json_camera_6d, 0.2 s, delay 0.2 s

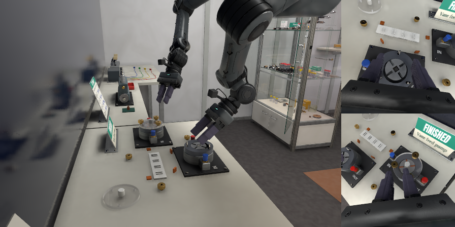R -34 -58 1068, -32 89 -31, -87 -15 47, 23. L 95 76 866, -71 70 7, -22 -32 92, 60. Base. Camera 1299, -1 -95 -33
{"right": {"position": [-0.034, -0.058, 1.068], "rotation": [-0.372, -0.421, -0.827, -0.870, -0.151, 0.468], "gripper": 0.023}, "left": {"position": [0.095, 0.076, 0.866], "rotation": [-0.669, -0.636, -0.385, -0.224, -0.322, 0.920], "gripper": 0.060}, "base": [0.000, 0.000, 0.000]}

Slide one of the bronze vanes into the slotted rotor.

{"right": {"position": [-0.034, -0.059, 1.068], "rotation": [-0.372, -0.420, -0.827, -0.870, -0.151, 0.469], "gripper": 0.023}, "left": {"position": [0.074, 0.059, 0.842], "rotation": [-0.689, -0.500, -0.525, -0.430, -0.302, 0.851], "gripper": 0.024}, "base": [0.000, 0.000, 0.000]}
